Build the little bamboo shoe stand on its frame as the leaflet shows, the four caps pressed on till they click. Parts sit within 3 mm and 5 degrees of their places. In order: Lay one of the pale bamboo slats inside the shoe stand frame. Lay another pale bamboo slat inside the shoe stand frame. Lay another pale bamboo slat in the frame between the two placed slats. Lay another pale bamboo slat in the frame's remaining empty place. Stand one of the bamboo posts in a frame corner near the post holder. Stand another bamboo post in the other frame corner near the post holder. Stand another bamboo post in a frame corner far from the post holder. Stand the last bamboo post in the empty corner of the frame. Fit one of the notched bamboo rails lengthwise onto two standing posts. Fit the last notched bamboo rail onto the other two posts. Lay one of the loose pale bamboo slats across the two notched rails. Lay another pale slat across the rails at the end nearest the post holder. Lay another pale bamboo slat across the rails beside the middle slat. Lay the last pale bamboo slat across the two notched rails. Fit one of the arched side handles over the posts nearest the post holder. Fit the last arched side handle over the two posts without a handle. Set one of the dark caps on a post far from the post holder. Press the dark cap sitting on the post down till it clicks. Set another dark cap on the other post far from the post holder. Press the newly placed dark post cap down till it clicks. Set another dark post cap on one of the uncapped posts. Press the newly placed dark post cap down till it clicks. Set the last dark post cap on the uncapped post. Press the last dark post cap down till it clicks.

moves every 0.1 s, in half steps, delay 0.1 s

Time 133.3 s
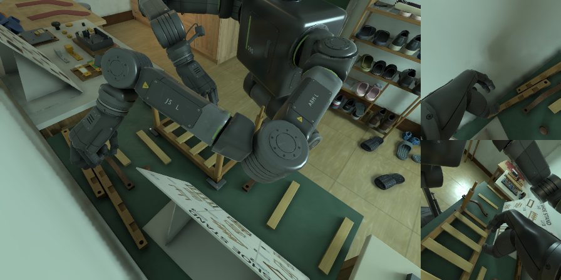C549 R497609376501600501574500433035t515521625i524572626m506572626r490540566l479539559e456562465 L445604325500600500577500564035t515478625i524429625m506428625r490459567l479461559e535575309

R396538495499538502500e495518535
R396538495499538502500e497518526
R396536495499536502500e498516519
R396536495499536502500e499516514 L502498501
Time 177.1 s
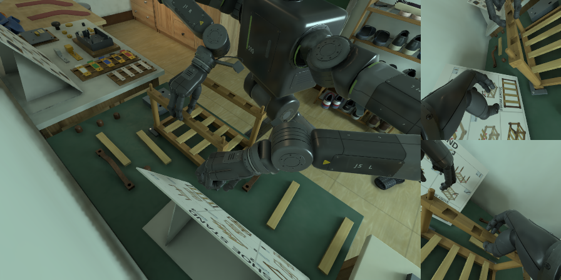C549 R489609370486598487432481429028t515525624i524568625m506568625r490543556l478541552e463540451 L516621314486598487596510474036t515478624i524427625m506428625r490460566l478461560e620557303

R473456501501500498500r500499504e501470527 L558514454483470515500
R445464502503500497500r500497504l501499505e494480542 L558514457482470513500
R416476502504500495500r500498504e487494554 L560514458482468513500
R397496504504500495500l501499504e482512557 L560516461480468512500
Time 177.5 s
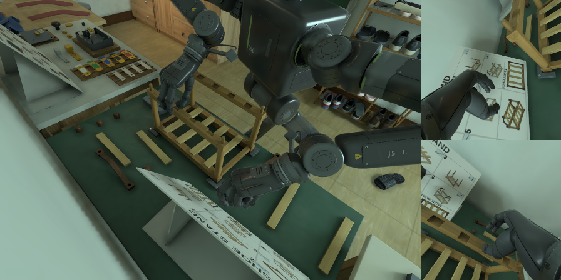C549 R479602370488599489432484429036t515521624i524572625m506572625r490539562l479540557e462536459 L529624304481594472598518493036t515478624i524427625m506428625r490460566l478461560e632550312

R387508506504500495500l500500502e483522550 L560518464480468509500
R387528509504498495500r500500502e482532545 L563520466480470509500
R386540511504500495500l500500501e485534531 L566520469480470509500
R396558514504500495500r500501501e484540523 L571522473478470508500
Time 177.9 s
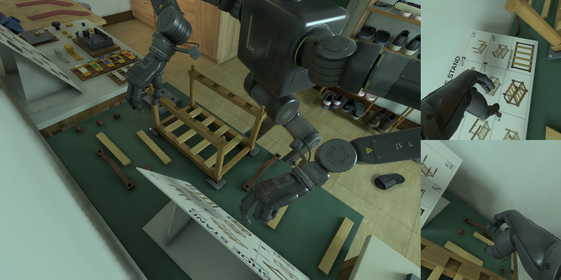C549 R457607372492599492432489428036t515521624i524572625m506572625r490539565l479539559e459542469 L542627296482587455596525511036t515478624i524427625m506428625r490460566l478461560e645558322

R403560514504500495500r500501501 L574522478478470505500e552544566
R411572518504500495500 L586528480482476503500e553536581
R411576518504500495500 L595530481489482501500e556524596
R417584520504500495500 L602534485
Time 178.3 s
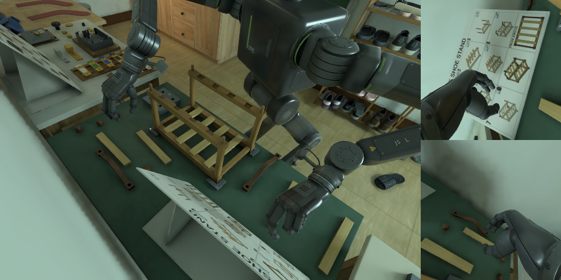C549 R438621375495600496431494427036t515521624i524572625m506572625r490540566l479539560e456551471 L559633291488581442592531524036t515478624i524427625m506428625r490460566l478461560e656566339

R421578518504500495500 L600530491
R436566515 L583524495498500499500
R456546510503500500500 L559516497e516502559
R465536508501500498500 L547514496e507482526
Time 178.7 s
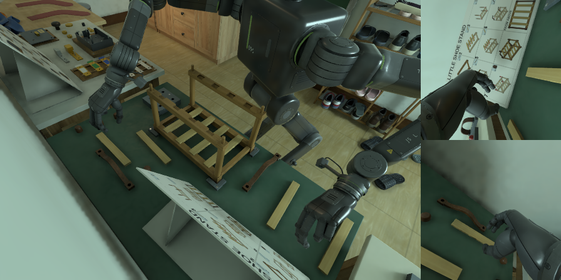C549 R426634378498600498431497427036t515521624i524572625m506572625r490540566l479539560e455560470 L576638290489580441592531525036t515478624i524427625m506428625r490460566l478461560e663568358

R467534506501500498500 L545514498e502464507
R467534506501500498500 L547512499e500456500
R469530506 L547512499e498456496
R474530507501500498500 L550514499e498464499
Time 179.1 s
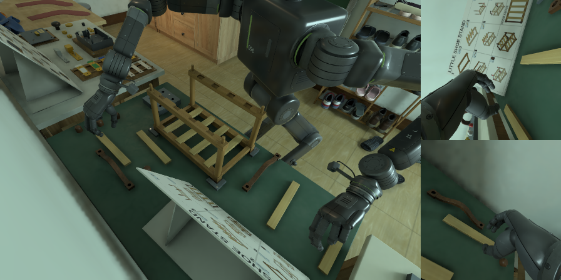C549 R419641379499600499432499427036t515521624i524572625m506572625r490540566l479539560e455564468 L586641289490580441592531525036t515478624i524427625m506428625r490460566l478461560e663561359

R474526507 L550514499e494460488
R477524507 L554514500e486444466
R481520505 L554514500e476436444
R487512503 L542510498e476450450
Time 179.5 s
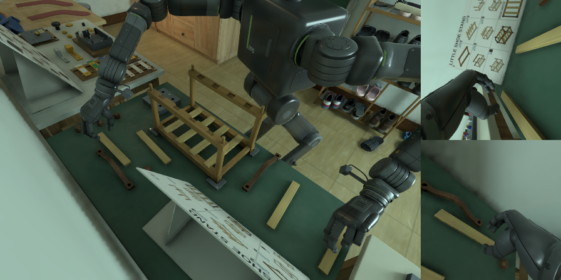C549 R415646380499600500432499427036t515521624i524572625m506572625r490540566l479539560e456567467 L597644289489580441592531525036t515478624i524427625m506428625r490460566l478461560e660550353

L530506498e482470465
hold
L504500501
hold
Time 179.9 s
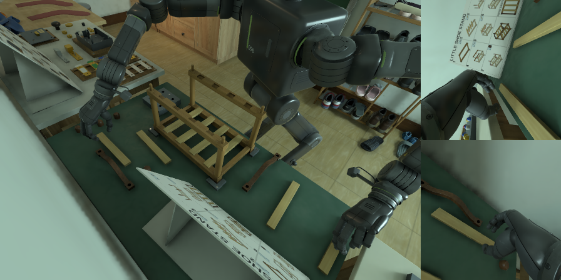C549 R414647380499600500432499427036t515521624i524572625m506572625r490540566l479539560e456568467 L601645289489580441592531525036t515478624i524427625m506428625r490460566l478461560e658547348

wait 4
L497496500
hold
hold
hold
L499510502e494504482
L497524500e488510464
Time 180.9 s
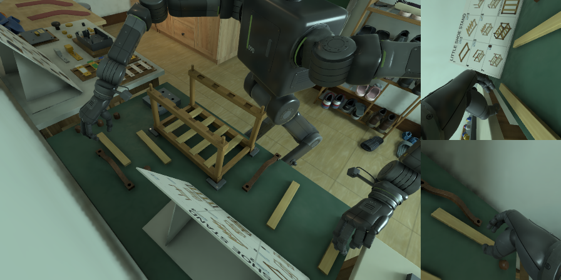C549 R414647380499600500432499427036t515521624i524572625m506572625r490540566l479539560e456568467 L601645288489580441592531525036t515478624i524427625m506428625r490460566l478461560e657547347

R497500500501500498500 L498534499e482514452
L498532499e482516455
L499524502e488514470
L499516502e494512482
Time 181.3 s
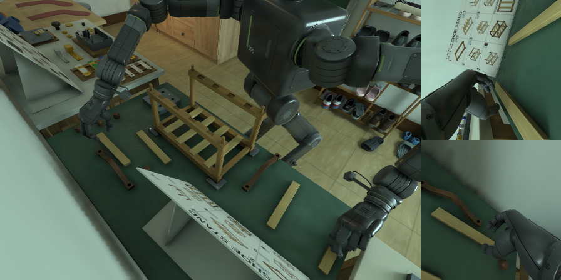C549 R414647380500600500432500427036t515521624i524572625m506572625r490540566l479539560e456568466 L601652288489580441592531525036t515478624i524427625m506428625r490460566l478461560e654550339

L500508503e498510493
Le500506497
L493498505
L488498508
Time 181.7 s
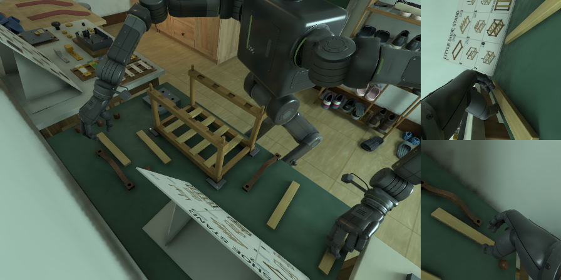C549 R414647380500600500432500427036t515521624i524572625m506572625r490540566l479539560e456568466 L601654288489580441592531525036t515478624i524427625m506428625r490460566l478461560e654551338

L483498515
L480498522
L472498529
L469498532
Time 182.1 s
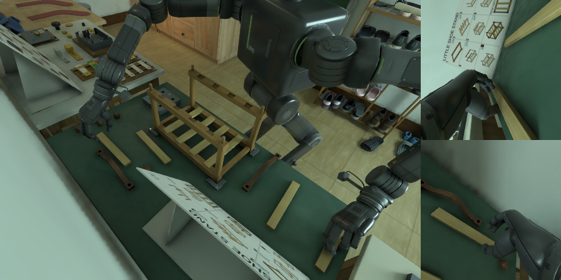C549 R414647380500600500432500427036t515521624i524572625m506572625r490540566l479539560e456568466 L597654292489580441592531525036t515478624i524427625m506428625r490460566l478461560e655552339

L472496529
L476496524e491502485
L482496516497500500500e467486445
L488498511e444476413
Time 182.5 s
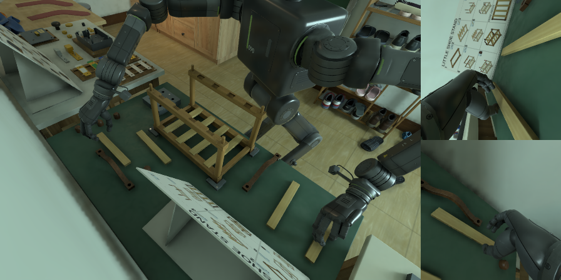C549 R414647380500600500432500427036t515521624i524572625m506572625r490540566l479539560e456568466 L592654297489580441592531525036t515478624i524427625m506428625r490460566l478461560e653552336

L495498503500500500500e450478429
L500494500e474486469
R500500503 L504480498e494480501
L502466501
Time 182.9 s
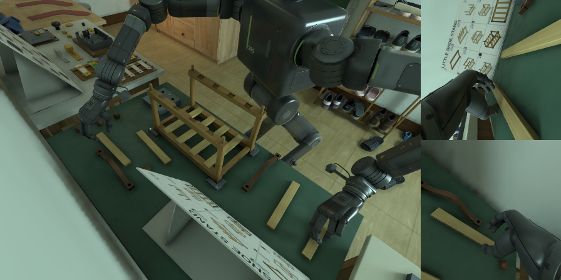C549 R414647380500600500432500427036t515521624i524572625m506572625r490540566l479539560e456568466 L592653297489580441592531525036t515478624i524427625m506428625r490460566l478461560e647548327

L500460500
R499500502 L499466502
L499478502
L499490502
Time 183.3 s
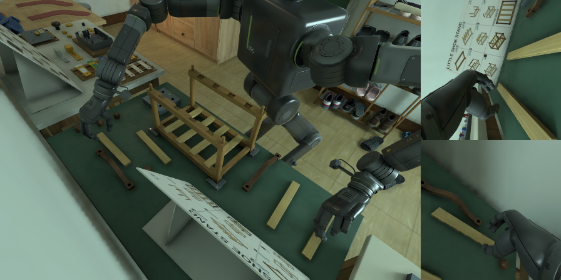C549 R414647380500600500432500427036t515521624i524572625m506572625r490540566l479539560e456568466 L592646297489580440592531525036t515478624i524427625m506428625r490460566l478461560e647542331

hold
hold
hold
L499490502
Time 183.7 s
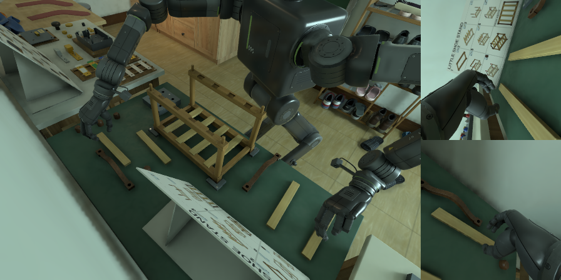C549 R414647380500600500432500427036t515521624i524572625m506572625r490540566l479539560e456568466 L592646297489580441592531525036t515478624i524427625m506428625r490460566l478461560e647541331

L499480502
L499464502
L499448502
L499432502e481432523
